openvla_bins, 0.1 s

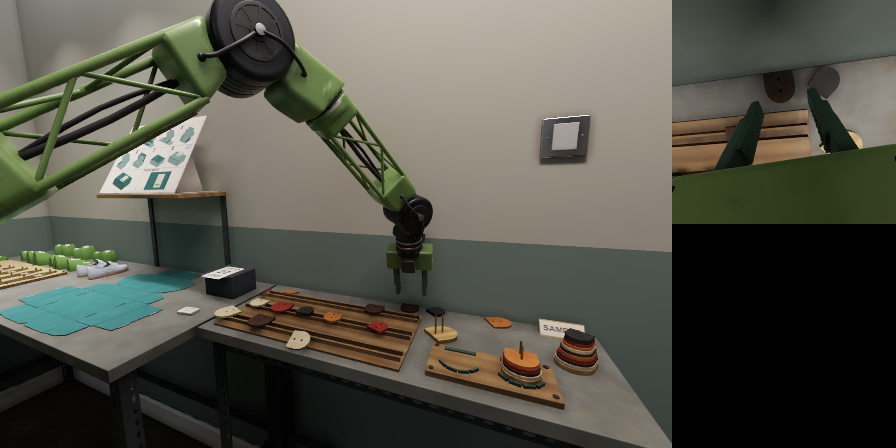R 204 183 814, 15 89 43, 94 0 -33, 57. Base. Camera 357, -2 -99 -14

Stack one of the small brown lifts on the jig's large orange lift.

127 129 130 129 131 129 141 128 128 128
